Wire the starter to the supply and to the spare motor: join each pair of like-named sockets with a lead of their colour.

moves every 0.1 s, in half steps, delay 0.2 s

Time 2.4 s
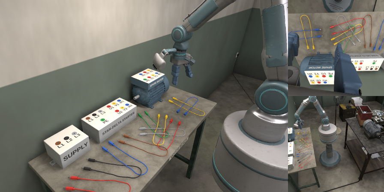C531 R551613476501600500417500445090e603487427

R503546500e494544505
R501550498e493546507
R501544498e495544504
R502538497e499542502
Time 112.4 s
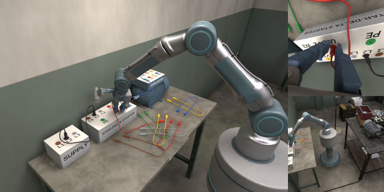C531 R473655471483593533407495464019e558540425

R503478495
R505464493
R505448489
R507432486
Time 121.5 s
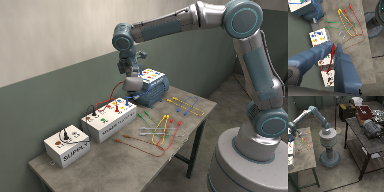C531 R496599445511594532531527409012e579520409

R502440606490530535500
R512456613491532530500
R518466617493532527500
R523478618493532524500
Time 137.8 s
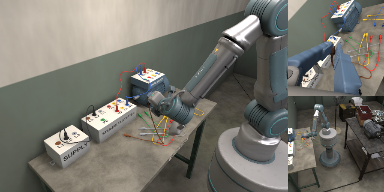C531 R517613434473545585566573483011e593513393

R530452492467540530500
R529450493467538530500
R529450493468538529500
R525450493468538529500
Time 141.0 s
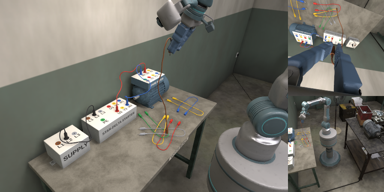C531 R532554427467592521437495423011e646507399

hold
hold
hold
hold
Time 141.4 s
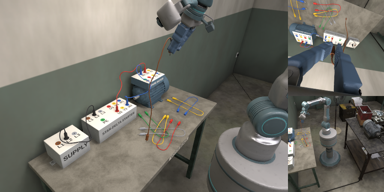C531 R532554427467592521437495423011e646507399

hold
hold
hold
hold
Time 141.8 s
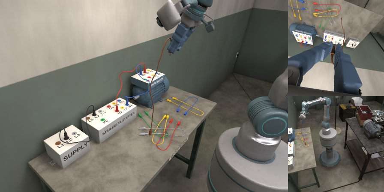C531 R532554427467592521437495423011e646507399

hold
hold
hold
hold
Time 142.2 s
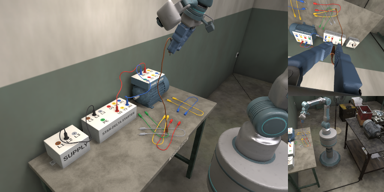C531 R532554427467592521437495423011e646507399

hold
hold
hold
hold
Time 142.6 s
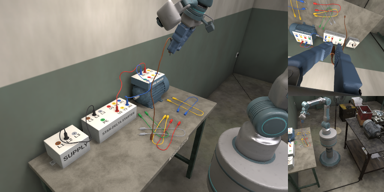C531 R532554427467592521437495423011e646507399

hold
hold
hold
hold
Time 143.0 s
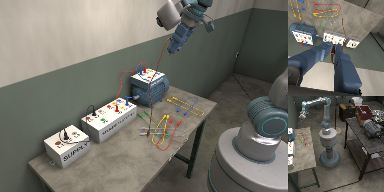C531 R532554427467592521437495423011e646507399

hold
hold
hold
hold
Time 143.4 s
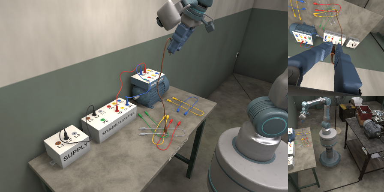C531 R532554427467592521437495423011e646507399

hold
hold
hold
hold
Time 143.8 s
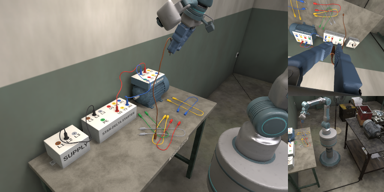C531 R532554427467592521437495423011e646507399

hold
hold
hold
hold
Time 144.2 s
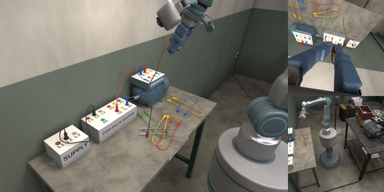C531 R532554427467592521437495423011e646507399

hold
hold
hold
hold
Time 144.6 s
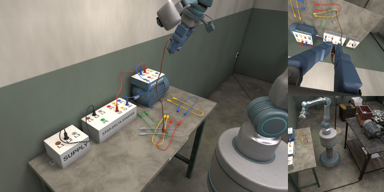C531 R532554427467592521437495423011e646507399

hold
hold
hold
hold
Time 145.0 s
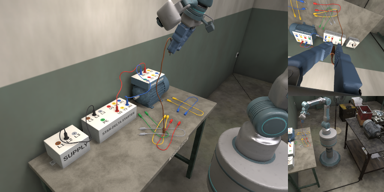C531 R532554427467592521437495423011e646507399

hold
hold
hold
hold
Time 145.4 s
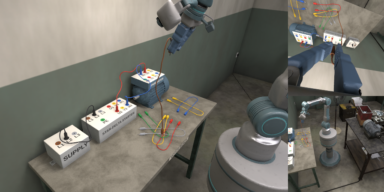C531 R532554427467592521437495423011e646507399

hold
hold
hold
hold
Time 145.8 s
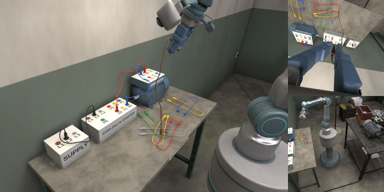C531 R532554427467592521437495423011e646507399

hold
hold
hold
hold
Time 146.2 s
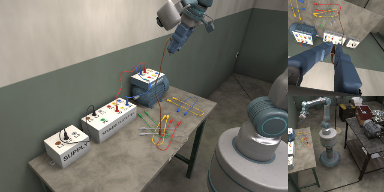C531 R532554427467592521437495423011e646507399

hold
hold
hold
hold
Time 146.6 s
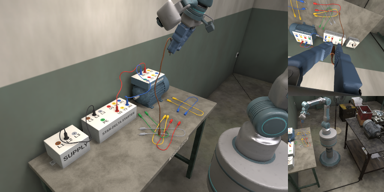C531 R532554427467592521437495423011e646507399

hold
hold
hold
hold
